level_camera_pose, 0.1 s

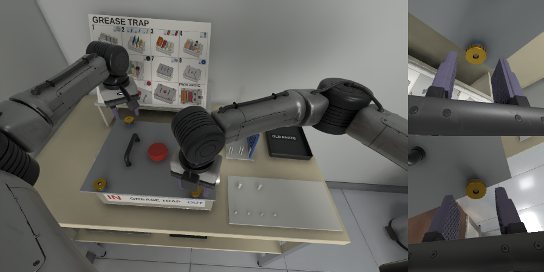R 3 405 209, 0 100 0, 95 -1 -30, 48. L -226 406 454, 0 100 0, -89 0 -46, 48. Base. Camera 615, 4 75 66, 100 -6 0
R501601302500600500595499470048 L444601363500600500411500454048 B500500500

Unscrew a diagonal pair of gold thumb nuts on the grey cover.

R501605302500600499579499439048 L444605363500600500401500486048
